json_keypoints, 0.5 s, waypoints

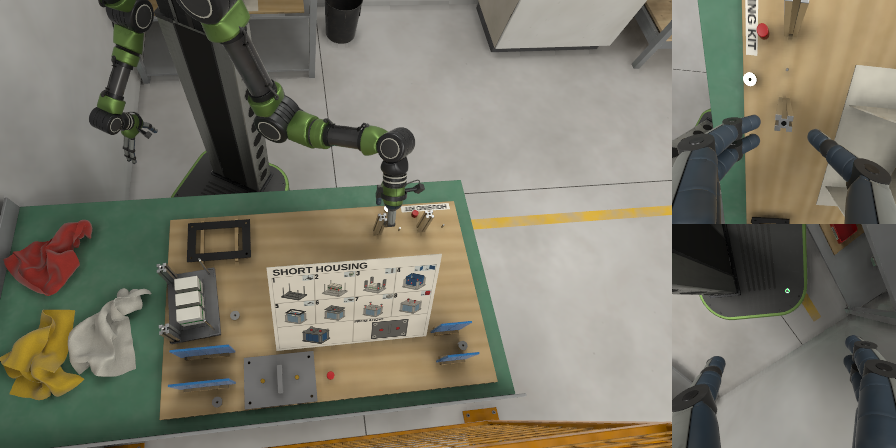R 128 -221 677, 0 0 -100, 100 0 0, 126, tips 0 -75 146, 12 74 147, -12 74 147. L 150 718 997, 0 0 -100, 86 51 0, 51, tips 0 35 146, 12 -34 147, -12 -34 146. Base. Camera 717 747 2075, -40 -12 -91, -41 91 7
{"right": {"points": [127.5, -221.3, 796.9, 54.6, -221.3, 676.8, 200.7, -221.3, 677.0], "thumb": [0.0, -74.9, 145.6], "index": [11.5, 73.7, 146.7], "middle": [-11.5, 73.7, 146.7]}, "left": {"points": [149.2, 717.8, 1117.3, 180.3, 736.0, 997.4, 119.0, 699.4, 997.2], "thumb": [0.0, 34.8, 145.8], "index": [11.5, -33.6, 146.7], "middle": [-11.5, -33.7, 146.4]}, "base": [0.0, 0.0, 0.000]}

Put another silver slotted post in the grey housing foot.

{"right": {"points": [127.5, -221.0, 797.0, 54.5, -221.1, 677.0, 200.6, -221.0, 677.1], "thumb": [0.0, -74.8, 145.6], "index": [11.5, 73.6, 146.8], "middle": [-11.5, 73.6, 146.8]}, "left": {"points": [148.8, 718.3, 1096.4, 176.2, 734.5, 976.5, 122.1, 702.3, 976.3], "thumb": [0.0, 29.8, 145.8], "index": [11.5, -29.1, 146.7], "middle": [-11.5, -29.2, 146.4]}, "base": [-0.1, 0.2, 0.000]}
